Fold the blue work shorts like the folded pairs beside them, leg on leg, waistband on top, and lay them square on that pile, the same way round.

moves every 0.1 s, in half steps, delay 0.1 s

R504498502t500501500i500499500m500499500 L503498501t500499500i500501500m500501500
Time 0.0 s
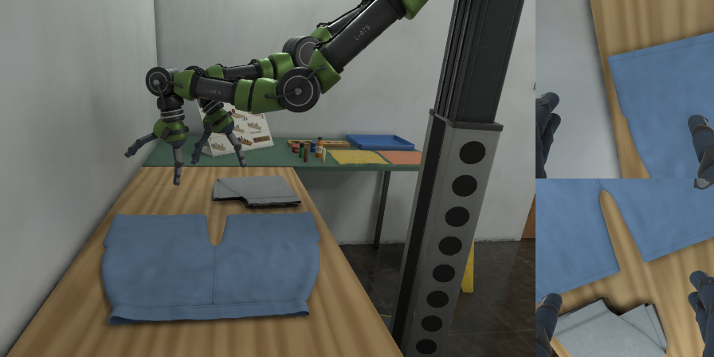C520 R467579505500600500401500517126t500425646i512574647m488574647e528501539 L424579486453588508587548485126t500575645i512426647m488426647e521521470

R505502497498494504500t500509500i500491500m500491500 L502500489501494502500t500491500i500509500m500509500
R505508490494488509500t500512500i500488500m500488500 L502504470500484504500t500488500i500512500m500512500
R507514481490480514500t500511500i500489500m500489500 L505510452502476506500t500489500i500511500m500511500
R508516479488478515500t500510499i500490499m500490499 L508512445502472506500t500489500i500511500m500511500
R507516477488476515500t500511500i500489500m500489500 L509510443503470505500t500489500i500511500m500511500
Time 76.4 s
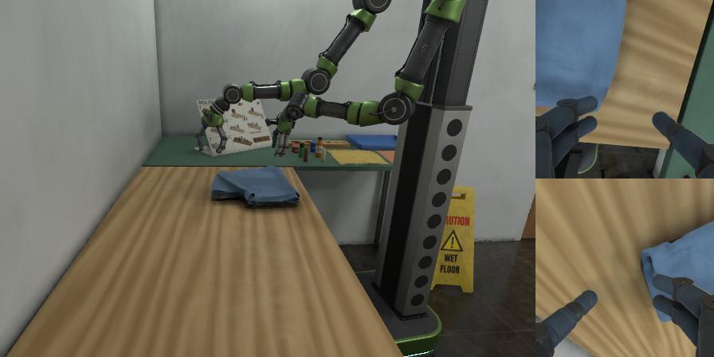C520 R446595598494596472598500480056t500463645i512536647m488536646e551527626 L513595606478596518474476594056t500537645i512464647m488464647e607539538

R508492505t500496500i500504500m500504500 L508492495t500504500i500496500m500496500
R513484509501500502500t500487500i500512500m500513500 L517486489t500512500i500487500m500487500
R516480511t500479500i500520500m500521500 L524482485501498502500t500520500i500479500m500479500
R517478513501502502500t500476500i500523500m500526500 L525482484t500522501i500476500m500474500
R519478514t500473500i500528500m500526500 L525480484500498500500t500527500i500473499m500473499
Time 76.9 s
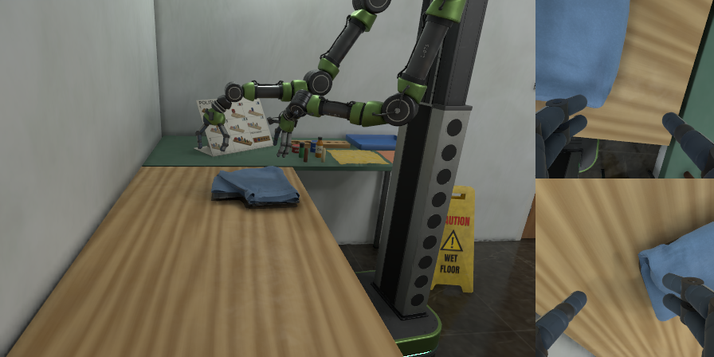C520 R448592600494596472598501480094t500444646i512554647m488555647e554529627 L516593604477596518473476593093t500555646i512446647m488445647e610540536

R519476514503502501500m500516500 L526480481500498500500t500518500i500481499
R519474514m500510499 L528478480t500511499m500490499
R520472516503502501500 L529476479500498500500t500504499i500496500
R523470518m500502500 L533474477500498500500
R526470519503502501500 L536472478
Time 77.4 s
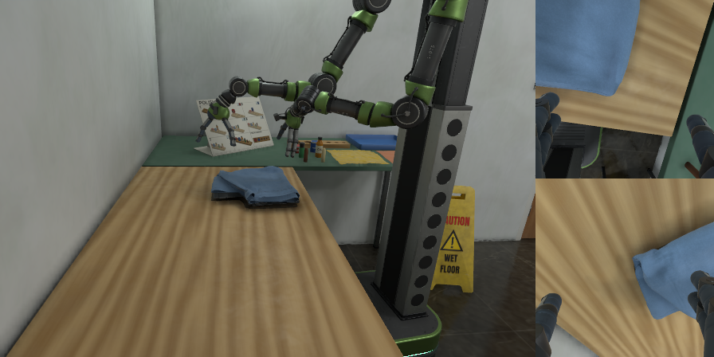C520 R452587604493596474598502479126t500425645i512574647m488574646e559532628 L522588600477596518472476593126t500574645i512426646m488426646e617541533

R526466522 L539470475500498500500
R527466523504502502500 L540468473501496502500
R527464523 L540468473
R528464522504502502500 L541468472
R528462522503502501500 L541466472500498500500
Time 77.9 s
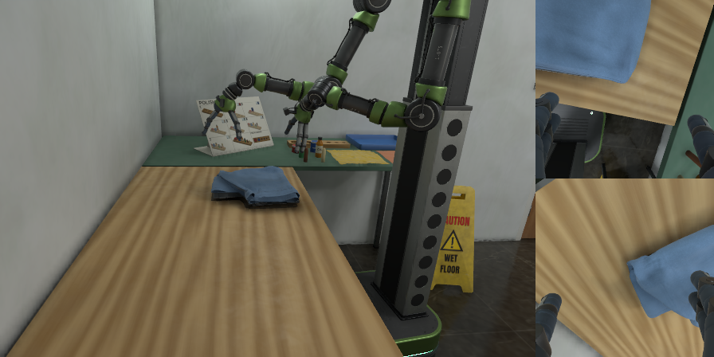C520 R458579609491597476597504477126t500425645i512574647m488574647e566535630 L531581594475595518470475592126t500575645i512426647m488426646e626542528

R529464524503502501500 L541466472500496500500
R529464524503502501500 L542466473
R528464522503502501500 L541468474
R527466523503502501500 L539470475500498500500
R526468522503502501500 L536472475
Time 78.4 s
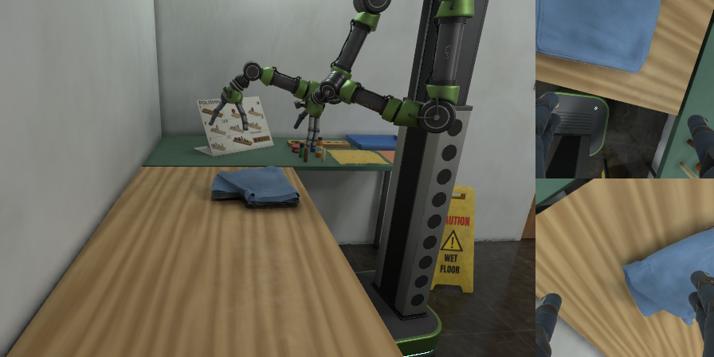C520 R464571614490597478597505476126t500425645i512574647m488574647e571537631 L539573588475595518468475591126t500575645i512426647m488426646e635541523

R524470520503502501500 L534474476500498500500
R523472518503502501500 L533474477500498500500
R521472518501502502500 L529476479
R520474516501502502500 L529478482500498500500
R519478514 L525478484500498500500
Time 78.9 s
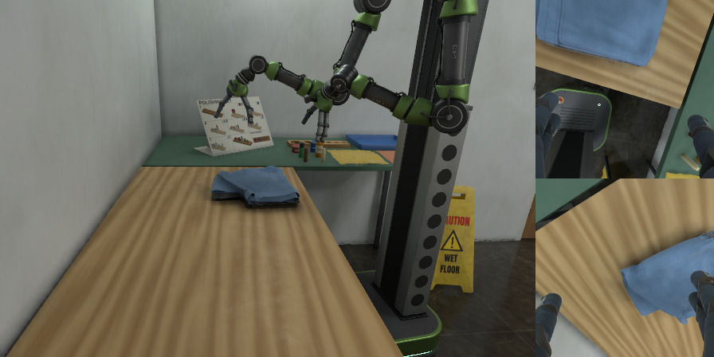C520 R469565619488597480596506474126t500425645i512574647m488574647e574538632 L546568583475595518467474591126t500575645i512426647m488426646e642540520

R517478513503502501500 L525480484
R516480514 L524482485501498502500
R515482512 L520484487
R510488508 L515488490
R507492503
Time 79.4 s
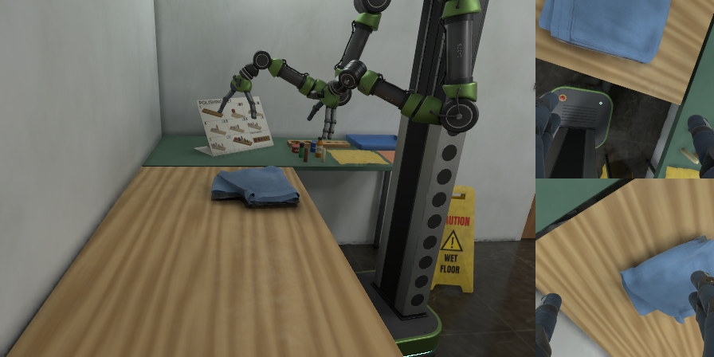C520 R472561622488597481596507474126t500425645i512574647m488574647e576539633 L551564579474595518466474590126t500575645i512426647m488426646e646539518

hold
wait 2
L503500501
hold
L504500500
L504500500
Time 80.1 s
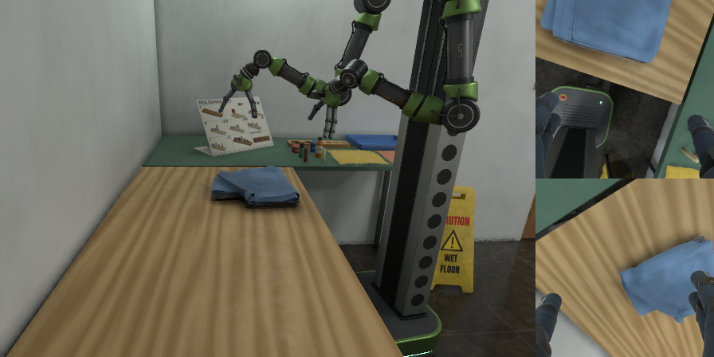C520 R472561622488597481596507474126t500425645i512574647m488574647e576539633 L551564579474595518466474590126t500575645i512426647m488426646e647539518

hold
L503500501
hold
hold
hold
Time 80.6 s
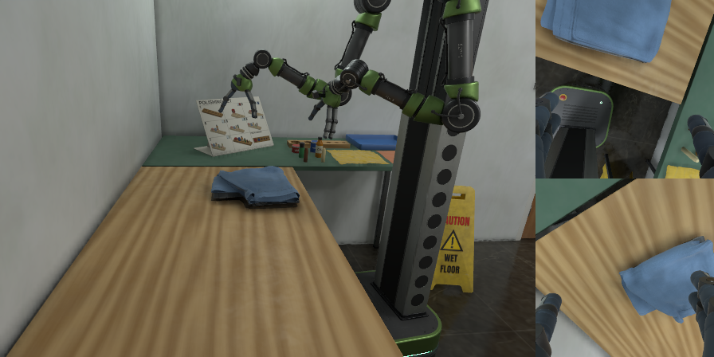C520 R472561622488597481596507473126t500425645i512574647m488574647e576539633 L551564579474595518466474590126t500575645i512426647m488426646e647539518

hold
hold
hold
hold
hold
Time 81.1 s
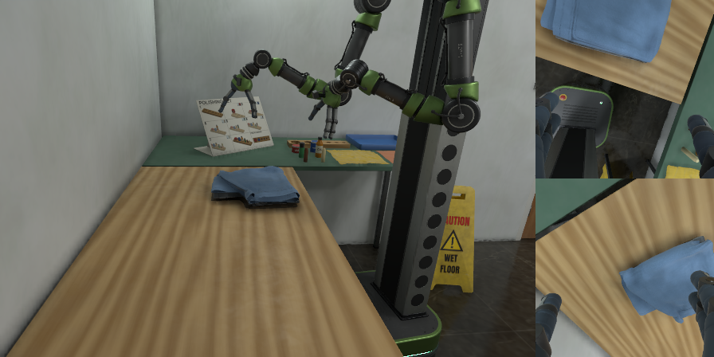C520 R472561622488597481596507473126t500425645i512574647m488574647e576539633 L551564579474595518466474590126t500575645i512426647m488426646e647539518

done
